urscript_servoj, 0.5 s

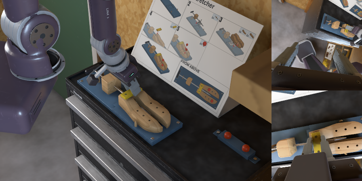R joints 41 -3 85 97 -2 -21 0, 277 -374 78, 30 -25 -92, -63 -77 0, 23. L joints -18 0 11 130 43 32 131, 335 13 324, 11 -42 -90, -54 -79 30, 94. Torso joints 942. Base. Camera -737 -585 917, 76 15 -63, 19 -98 -1
servoj([0.7166, -0.0532, 1.4754, 1.6845, -0.0368, -0.3670, 0.0087]) # right
rq_move(193) # right
servoj([-0.3143, 0.0073, 0.1866, 2.2637, 0.7579, 0.5641, 2.2827]) # left
rq_move(0) # left
set_torso([0.942])
set_base([0.000, 0.000, 0.0000])

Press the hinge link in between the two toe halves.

servoj([0.7164, 0.0091, 1.4568, 1.6730, -0.0306, -0.3945, 0.0022]) # right
rq_move(255) # right
servoj([-0.3177, 0.0066, 0.1824, 2.2567, 0.7432, 0.5716, 2.3028]) # left
set_torso([0.939])
set_base([0.000, 0.000, 0.0003])
